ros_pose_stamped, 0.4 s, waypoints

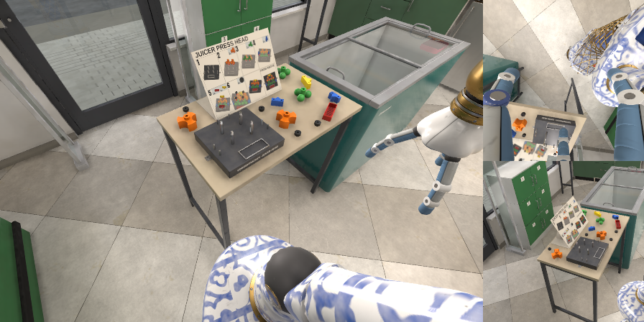R 139 -294 329, 0 0 -100, 0 100 0, 142, tips 0 -82 147, 71 41 147, -71 41 147. Base. Head -21 51. Camera 11 123 693, 59 -22 -78, -35 -94 0
pose: {position: {x: 0.1385, y: -0.2938, z: 0.3291}, orientation: {x: 0.000, y: 1.000, z: 0.000, w: 0.000}}
gripper: {position: 0.1421}
thumb: {thumb_x: 0.0000, thumb_y: -0.0818, thumb_z: 0.1467}
index: {index_x: 0.0707, index_y: 0.0408, index_z: 0.1467}
middle: {middle_x: -0.0707, middle_y: 0.0408, middle_z: 0.1467}
base: {forward: 0.0000, left: 0.0000, turn_left: 0.000}
head: {pan: -0.359, tilt: 0.890}

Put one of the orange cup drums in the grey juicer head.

pose: {position: {x: 0.1386, y: -0.2929, z: 0.3293}, orientation: {x: 0.000, y: 1.000, z: 0.000, w: 0.000}}
base: {forward: -0.0032, left: -0.0106, turn_left: 0.011}
